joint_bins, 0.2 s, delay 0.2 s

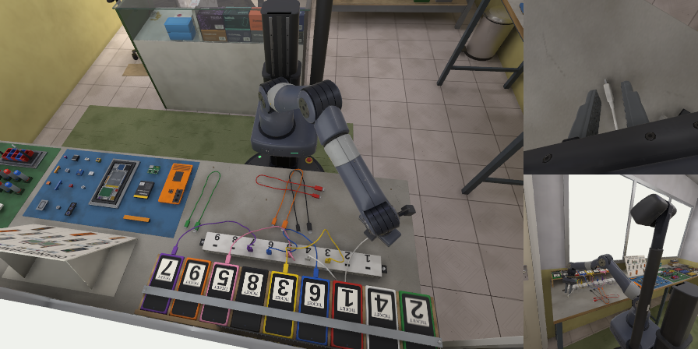R joints -32 60 46 20 81 -108, 528 379 42, -25 24 -94, 70 71 -1, 28. Torso joints 463. Base. Camera 891 130 908, -52 -14 -84, -14 99 -8

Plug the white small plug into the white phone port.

128 130 128 128 127 128 64 128 128 128 128
